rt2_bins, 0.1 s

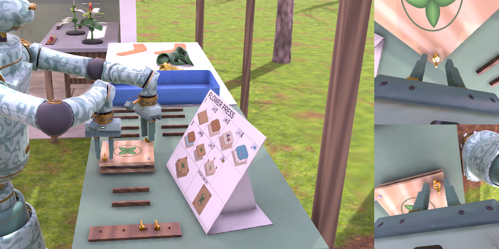R 443 -168 63, 0 0 -100, -100 3 0, 30. L 587 -22 67, -1 0 -100, -48 88 0, 39. Base. Camera 562 -1607 735, 10 93 -37, 100 -10 2

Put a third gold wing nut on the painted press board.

0 129 125 135 128 128 128 218 127 132 135 128 128 132 164 128 128 128
